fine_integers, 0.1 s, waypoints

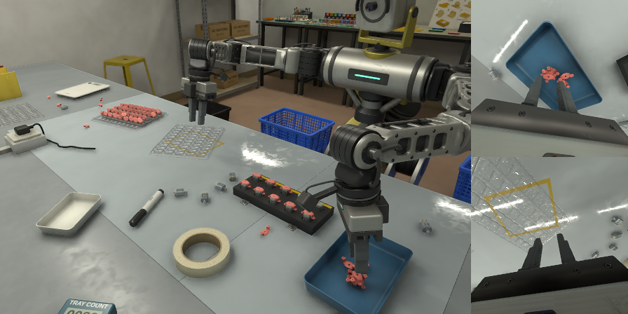R 447 -378 111, 18 0 -98, 0 100 0, 31. L 606 227 58, 0 19 -98, -79 -60 -12, 31. Base. Camera 1046 352 486, -64 -60 -48, -68 73 -2
44702,-37830,11061,16,29652,13,3053,60639,22702,5809,-26646,13097,1188,3053,0,0,0

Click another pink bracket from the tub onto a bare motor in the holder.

44669,-37825,11002,13,29718,10,3053,60725,23188,5508,-27457,11004,988,3113,32,-10,-5
